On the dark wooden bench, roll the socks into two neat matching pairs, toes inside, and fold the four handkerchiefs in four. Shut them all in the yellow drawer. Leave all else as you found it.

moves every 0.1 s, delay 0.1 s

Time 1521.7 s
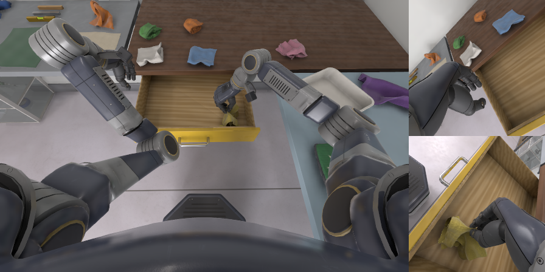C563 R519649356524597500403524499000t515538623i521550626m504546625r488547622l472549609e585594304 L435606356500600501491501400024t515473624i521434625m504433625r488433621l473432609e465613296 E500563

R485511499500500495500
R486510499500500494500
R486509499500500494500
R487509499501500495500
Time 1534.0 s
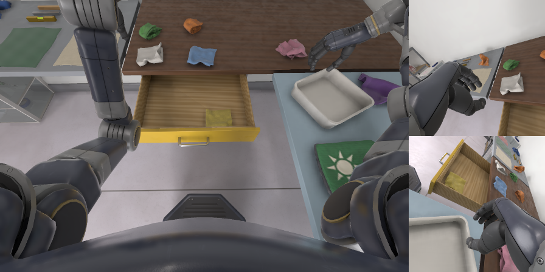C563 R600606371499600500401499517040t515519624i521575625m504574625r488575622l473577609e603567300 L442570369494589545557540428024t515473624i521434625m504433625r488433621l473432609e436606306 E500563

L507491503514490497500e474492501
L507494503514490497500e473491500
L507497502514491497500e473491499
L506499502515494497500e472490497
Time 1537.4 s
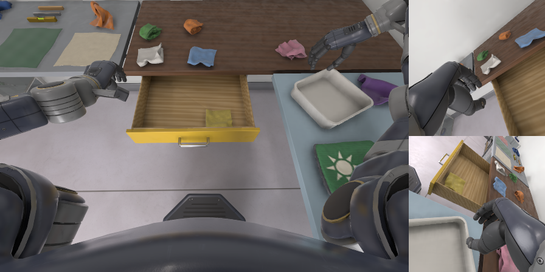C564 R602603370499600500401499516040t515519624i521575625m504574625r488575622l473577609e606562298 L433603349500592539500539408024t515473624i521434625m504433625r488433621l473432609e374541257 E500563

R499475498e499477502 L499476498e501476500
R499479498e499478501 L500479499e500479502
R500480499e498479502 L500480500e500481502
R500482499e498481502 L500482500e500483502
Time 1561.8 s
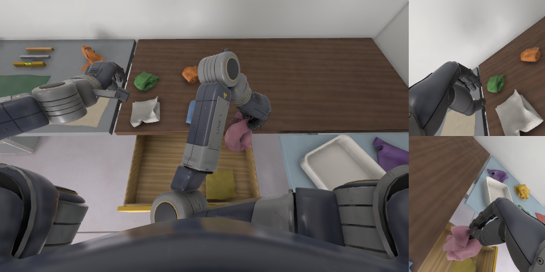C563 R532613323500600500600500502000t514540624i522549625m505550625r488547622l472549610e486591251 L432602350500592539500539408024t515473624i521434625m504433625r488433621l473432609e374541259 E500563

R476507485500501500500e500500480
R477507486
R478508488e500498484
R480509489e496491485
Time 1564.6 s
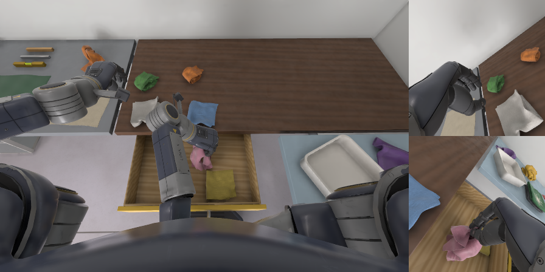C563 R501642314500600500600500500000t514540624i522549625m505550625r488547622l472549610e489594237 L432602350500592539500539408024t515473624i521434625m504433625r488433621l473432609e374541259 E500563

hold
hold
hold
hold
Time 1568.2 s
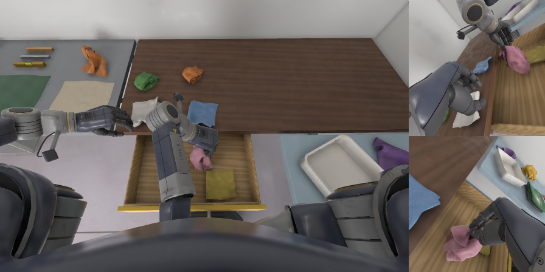C563 R501642314500600500600500500000t514540624i522549625m505550625r488547622l472549610e489594237 L431626320536592514414539468024t515473624i521434625m504433625r488433621l473432609e373539252 E500563

L503506496500507500500
L503505496500507500500
L502505496500506500500
L502504496500505500500
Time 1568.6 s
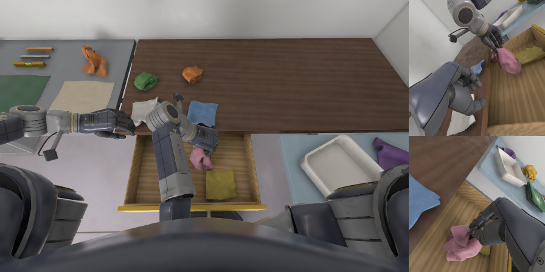C563 R501642314500600500600500500000t514540624i522549625m505550625r488547622l472549610e489594237 L432629318538592510411539477024t515473624i521434625m504433625r488433621l473432609e373541256 E500563

L502502498500503500500
hold
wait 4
L501498499
hold
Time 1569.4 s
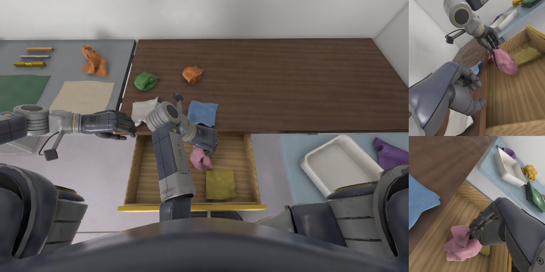C563 R501642314500600500600500500000t514540624i522549625m505550625r488547622l472549610e489594237 L432630318538592509410539479024t515473624i521434625m504433625r488433621l473432609e373542257 E500563

hold
hold
R499502500
R497504501
R497505501
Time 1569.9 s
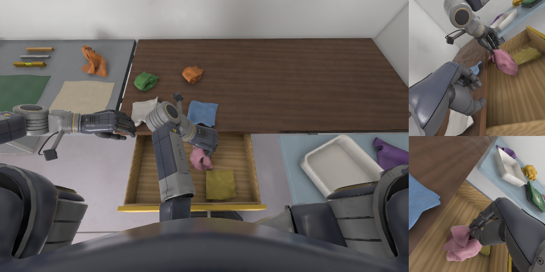C563 R500643315500600500600500500000t514540624i522549625m505550625r488547622l472549610e489594237 L432629318538592509410539479024t515473624i521434625m504433625r488433621l473432609e373542257 E500563

R497505501
R498506500
R498507500
R498507501
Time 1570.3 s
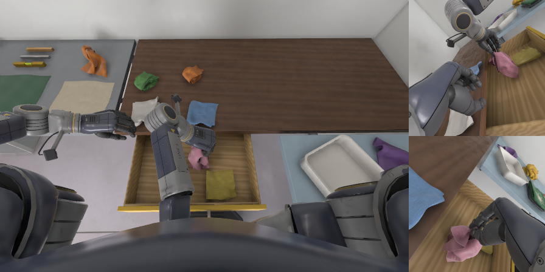C563 R499645315500600500600500500000t514540624i522549625m505550625r488547622l472549610e489595238 L432629318538592509410539479024t515473624i521434625m504433625r488433621l473432609e373542257 E500563

R499508501
R500509500
R501509499500500501500
R503510499500500502500
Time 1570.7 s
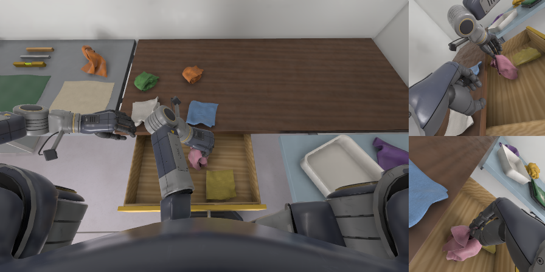C563 R498649316500600500600500500000t514540624i522549625m505550625r488547622l472549610e490596239 L432629318538592509410539479024t515473624i521434625m504433625r488433621l473432609e373542257 E500563

R505511499500500502500
R508512499500500502500
R509513499500500503500
R510512500500500503500e502503499
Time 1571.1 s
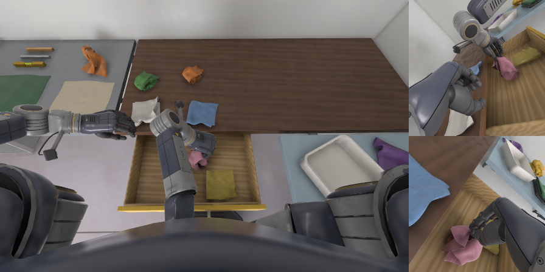C563 R500655316497600500600503500000t514540624i522550625m505550625r488547622l472549610e492598238 L432629318538592509410539479024t515473624i521434625m504433625r488433621l473432609e373542257 E500563

R511511499500500503500e501502499
R512511499500500503500
R514511499500500502500
R515510499500500502500
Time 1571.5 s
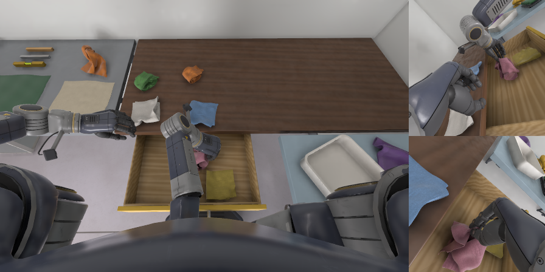C563 R505660316492600500600508500000t514540624i522550625m505550625r488547622l472549610e493600238 L432629318538592509410539479024t515473624i521434625m504433625r488433621l473432609e373542256 E500563

R515509500500500503500
R515509499
R515510499500500502500
R515510499500500503500
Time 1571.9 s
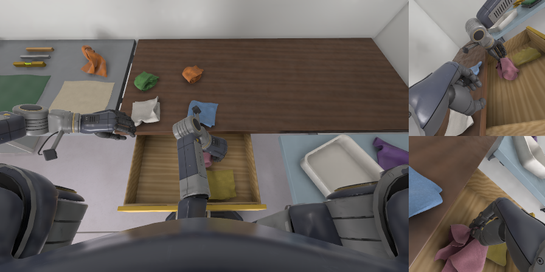C563 R511664316489599500599511500000t514540624i522550625m505550625r488547622l472549610e495603237 L432629318538592509410539479024t515473624i521434625m504433625r488433621l473432609e373542256 E500563

R515509499
R514508499500500502500
R513508499500500503500
R513507500
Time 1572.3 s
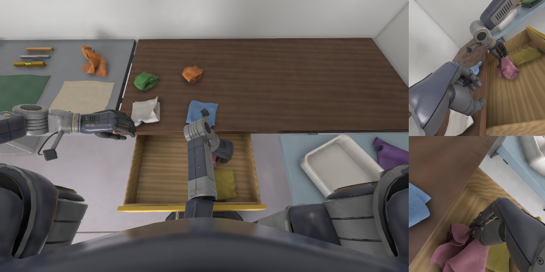C563 R517668316485599499599515500000t514540624i522550625m505550625r488547622l472549610e498605237 L432629318538592509410539479024t515473624i521434625m504433625r488433621l473432609e373542256 E500563

R513506499500500502500
R512505499
R510505499501500501500
R510505500500500501500
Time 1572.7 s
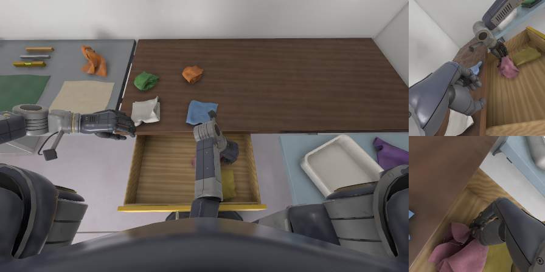C563 R522671316483599500599517500000t514540624i522550625m505550625r488547622l472549610e499607237 L432629318538592509410539479024t515473624i521434625m504433625r488433621l473432609e373542256 E500563

R509504500500500501500
R509503499
R508503499500500501500e499500501
R507503499
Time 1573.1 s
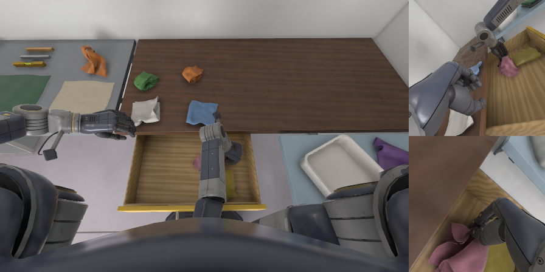C563 R525673316482598500598518501000t514540624i522550625m505550625r488547622l472549610e500608238 L432629318538592509410539479024t515473624i521434625m504433625r488433621l473432609e373542256 E500563

R507502499
R507502499500500501500
R506502499
hold
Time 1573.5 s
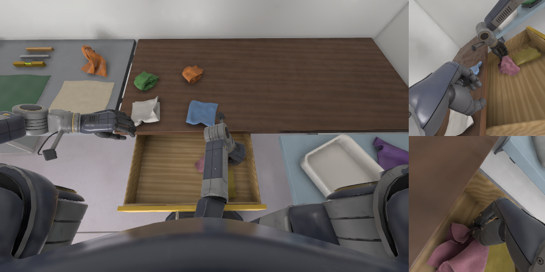C563 R528674316480598499598520500000t514540624i522550625m505550625r488547622l472549610e501609238 L432629318538592509410539479024t515473624i521434625m504433625r488433621l473432609e373542256 E500563

hold
hold
Rt505534482i497480490m499491495r500502500l500502500
Rt503515493i498496497m499503498r500508500l498510501
Rt501491500i499514500m499516501r499518501l499521500
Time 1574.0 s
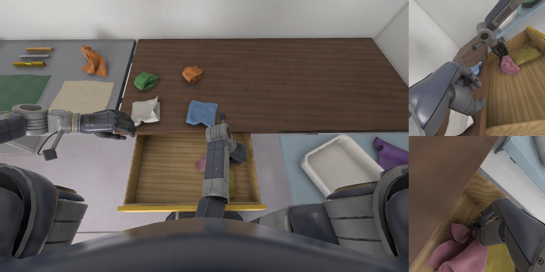C563 R528674316480598500598520500000t514540624i521550626m504550625r488548622l472550610e501609238 L432629318538592509410539479024t515473624i521434625m504433625r488433621l473432609e373542256 E500563

Rt501482501i500520500m500520501r500519500l501522499
R501499500500500499500t502478501i500520499m500516500r500512500
Rt500487501i500511500m500508500r500509499
Rt500496500i500503500m500502500
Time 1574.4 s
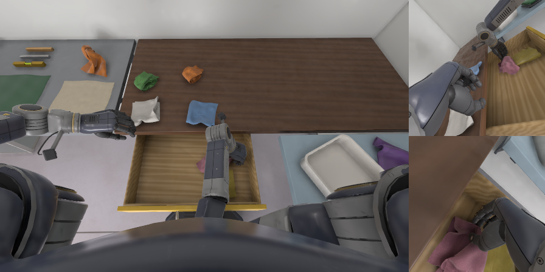C563 R528674316481598499598519500032t515523624i521571625m504570625r487567622l472573609e501609238 L432629318538592509410539479024t515473624i521434625m504433625r488433621l473432609e373542256 E500563

R500500499501500500500
R500499499501500499500t500501500i500499500
hold
hold
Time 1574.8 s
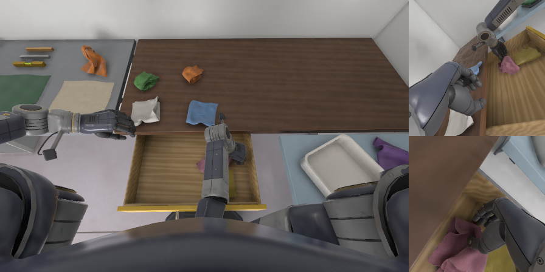C563 R528674316482598500598518500035t515522624i521572625m504571625r487572621l472574609e501609237 L432629318538592509410539479024t515473624i521434625m504433625r488433621l473432609e373542256 E500563

hold
hold
R500499499500500499500
hold
hold
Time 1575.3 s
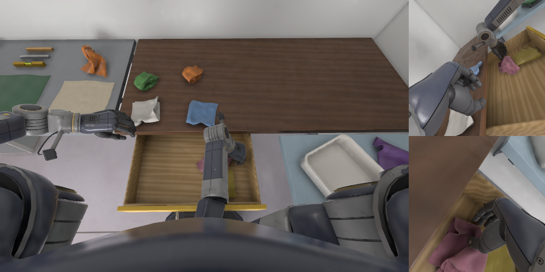C563 R528674316483599500599517501034t515522624i521572625m504571625r487572621l472574609e501609237 L432629318538592509410539479024t515473624i521434625m504433625r488433621l473432609e373542256 E500563

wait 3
R502500499
hold
hold
R501500500
hold
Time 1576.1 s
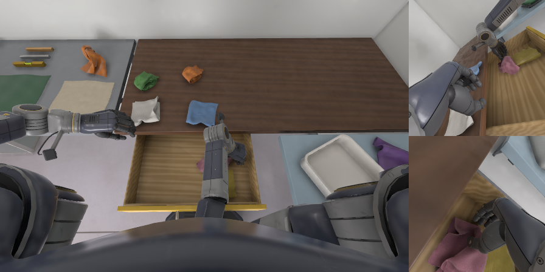C563 R528674316483599500599517500034t515522624i521572625m504571625r487572621l472574609e501609238 L432629318538592509410539479024t515473624i521434625m504433625r488433621l473432609e373542256 E500563

hold
R500496499
R500492499500500499500
R501489499
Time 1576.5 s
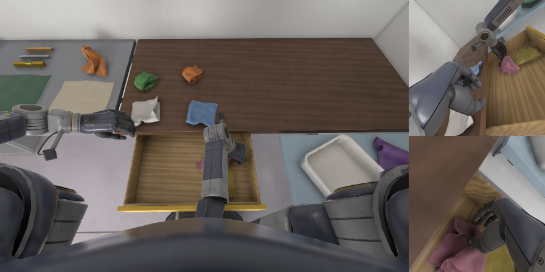C563 R528672316484599500599516500034t515522624i521572625m504571625r487572621l472574609e500608237 L432629318538592509410539479024t515473624i521434625m504433625r488433621l473432609e373542256 E500563

R501488499500500499500
R501486499500500498500
R501484499500500498500
R501481499500501498500
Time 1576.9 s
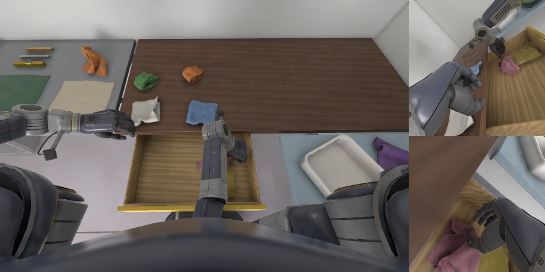C563 R529666316486599500599514500034t515522624i521572625m504571625r487572621l472574609e499607237 L432629318538592509410539479024t515473624i521434625m504433625r488433621l473432609e373542256 E500563

R501479499500501497500
R501478499500499497500
R502476500500499497500
R502475499500499497500
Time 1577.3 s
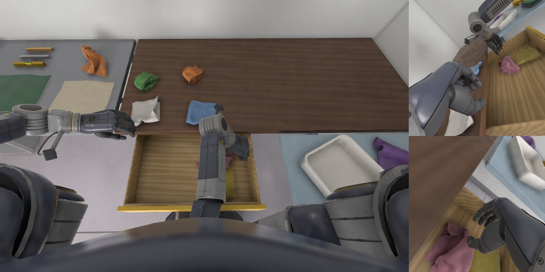C563 R529657316491600500600509501034t515522624i521572625m504571625r487572621l472574609e498605237 L432629318538592509410539479024t515473624i521434625m504433625r488433621l473432609e373542256 E500563

R503474498500498498500
R503475498501498498500e495493498
R503476498501498497500
R503477498500498497500
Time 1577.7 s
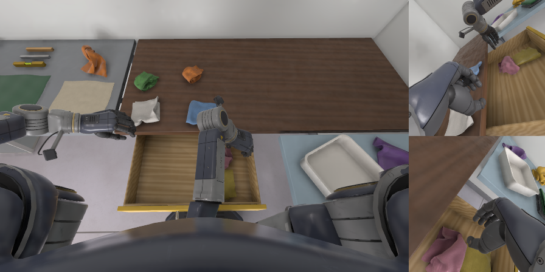C563 R530646315495600500600505504034t515522624i521572625m504571625r487572621l472574609e496603236 L432629318538592509410539479024t515473624i521434625m504433625r488433621l473432609e373542256 E500563

R504479497500499498500
R504481498500499498500
R503483498
R503486498500499499500
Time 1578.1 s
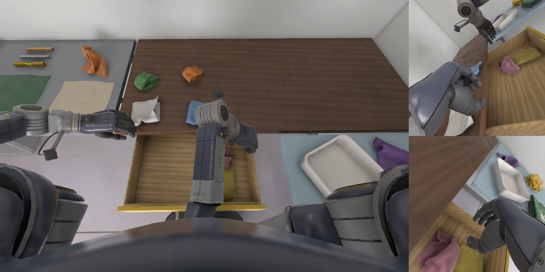C563 R531637315498600500600502505034t515522624i521572625m504571625r487572621l472574609e494602237 L432629318538592509410539479024t515473624i521434625m504433625r488433621l473432609e373542257 E500563

R503488498500499499500
R502490498500499499500
R502491498500499499500
R502494498
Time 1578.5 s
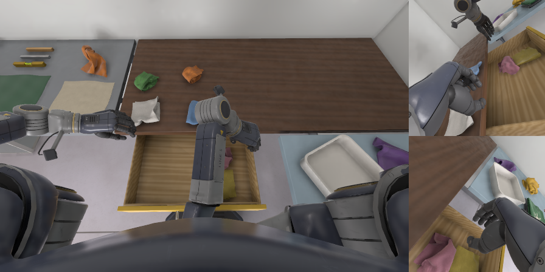C563 R532632314500600500600500507034t515522624i521572625m504571625r487572621l472574609e494601237 L432629318538592509410539479024t515473624i521434625m504433625r488433621l473432609e373542257 E500563

hold
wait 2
R501500500
R501499501501500500500
R501498503502500501500
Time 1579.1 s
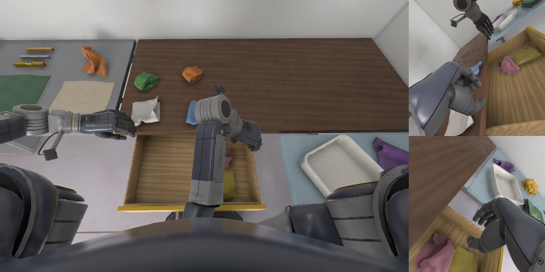C563 R532632314500600500600500507034t515522624i521572625m504571625r487572621l472574609e494601237 L432629318538592509410539479024t515473624i521434625m504433625r488433621l473432609e373542257 E500563

R502496506503500502500
R502495509504500503500e502504508
R502493512505499503500e504508510
R503492514506499504500e505508512
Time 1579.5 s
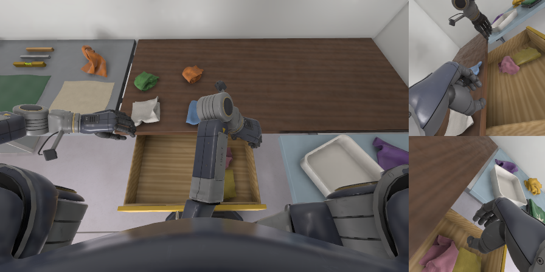C563 R533630318497600505600503507034t515522624i521572625m504571625r487572621l472574609e495603240 L432629318538592509410539479024t515473624i521434625m504433625r488433621l473432609e373542257 E500563

R503490516507499505500e506508513
R503487518508498505500e507509515
R503485520509497505500e509510516
R504484521510496505500e511511517
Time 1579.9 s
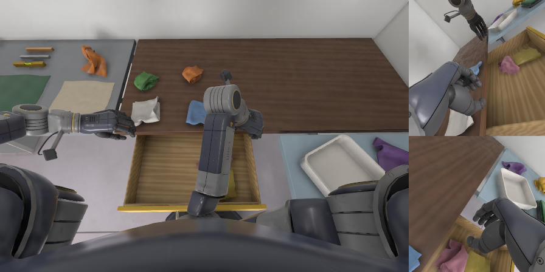C563 R533625326490598515599509510034t515522624i521572625m504571625r487572621l472574609e498607247 L432629318538592509410539479024t515473624i521434625m504433625r488433621l473432609e373542256 E500563

R504482522511495505500e512512518
R503481522511494504500e514513518
R501479521511492504500e517513518
R500478520511491503500e520514518
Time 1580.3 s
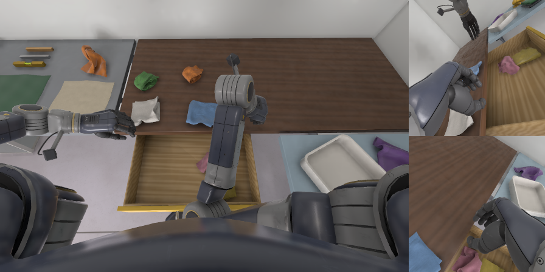C563 R534617337481594529597513520034t515522624i521572625m504571625r487572621l472574609e504612255 L432629318538592509410539479024t515473624i521434625m504433625r488433621l473432609e373541256 E500563

R499478518511489502500e522514517
R497479516511487502500e524514516
R494480513511485501500e527514514
R492482509510484500500e529514512
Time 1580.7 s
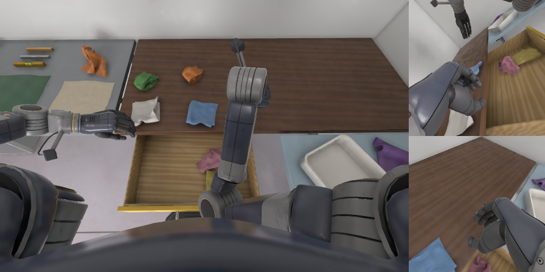C563 R532608346472587540591511539034t515522624i521572625m504571625r487572621l472574609e514618262 L432629318538592509410539479024t515473624i521434625m504433625r488433621l473432609e373542256 E500563

R489486504508482499500e530513510
R485490500506480498500e531513507
R482494495505479498500e532512504
R480499489503478498500e532511501
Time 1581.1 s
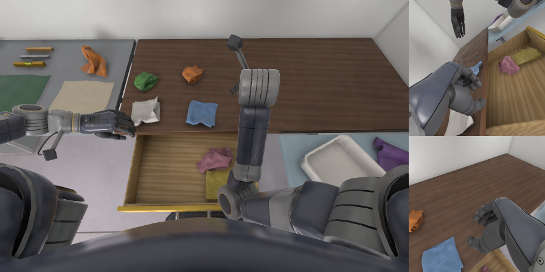C563 R525602347463584540576503565034t515522624i521572625m504571625r487572621l472574609e528623265 L432629318538592509410539479024t515473624i521434625m504433625r488433621l473432609e373542256 E500563

R477504483501476497500e532509498
R476506480500474497500e530508496
R476506478500474498500e527506496
R477504479500475498500e523504499
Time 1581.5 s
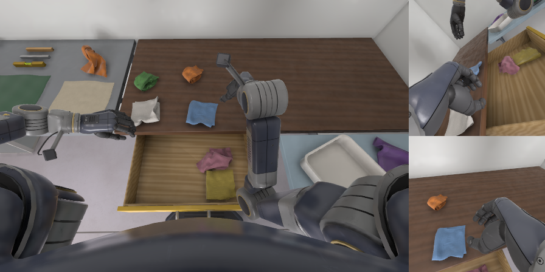C563 R515604340455585525548499588034t515522624i521572625m504571625r487572621l472574609e541627264 L432629317538592509410539479024t515473624i521434625m504433625r488433621l473432609e373542256 E500563

R481499485502476497500e519501504
R486493492505478496500e516499508
R491489499508480496500e515498513
R497487504509482495500e517497516
